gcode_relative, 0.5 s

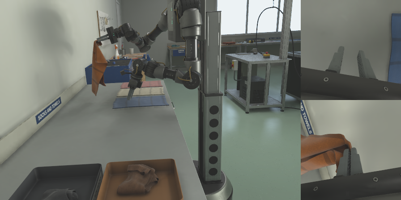R 613 -161 1272, 95 18 -26, 26 1 96, 3. L 415 164 936, 37 -7 -93, -20 -98 0, 30. Base. Camera 339 1625 1321, -3 -96 -27, -100 5 -5

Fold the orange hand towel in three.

T1 G91 G1 X-5.7 Y-1.3 Z3.9 A-1.2 B-0.1 C1.2 S0.0
